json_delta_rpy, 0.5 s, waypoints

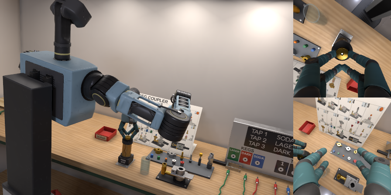R 522 -273 1135, 49 42 -76, 65 -76 0, 72, tips 19 -44 131, 19 44 131, -19 44 131, -19 -44 131. L 422 -80 1014, 0 0 -100, -70 71 0, 22, tips 18 19 130, 19 -19 130, -19 -5 127, -19 5 127. Base. Camera -719 -968 1730, 78 54 -33, 60 -79 11

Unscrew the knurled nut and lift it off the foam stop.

{"right": {"position": {"x": 0.0, "y": -0.5, "z": -0.1}, "thumb": {"thumb_x": 0.0, "thumb_y": 0.2, "thumb_z": -0.8}, "index": {"index_x": 0.0, "index_y": 0.3, "index_z": -0.3}, "middle": {"middle_x": 0.0, "middle_y": 0.3, "middle_z": -0.3}, "ring": {"ring_x": 0.0, "ring_y": -0.3, "ring_z": -0.3}}, "left": {"position": {"x": -21.8, "y": 2.0, "z": -0.4}, "rotation": {"roll": 0.1, "pitch": -0.1, "yaw": 76.4}, "grip": 0.06, "thumb": {"thumb_x": 1.0, "thumb_y": -20.9, "thumb_z": -8.0}, "index": {"index_x": -1.0, "index_y": 31.0, "index_z": -14.9}, "middle": {"middle_x": 0.0, "middle_y": 16.0, "middle_z": -9.0}, "ring": {"ring_x": 0.0, "ring_y": -16.0, "ring_z": -9.0}}, "base": {"forward": -0.2, "left": 0.0, "turn_left": 0.0}}
